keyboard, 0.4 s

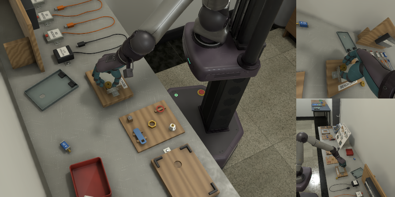R -89 950 763, 0 100 0, -99 0 13, 29, tips 14 25 124, 24 69 125, 6 69 125, -10 41 66, -22 39 60. Base. Camera 1013, 4 80 59, 100 -6 0

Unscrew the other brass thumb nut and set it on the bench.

> a1 e46 x1
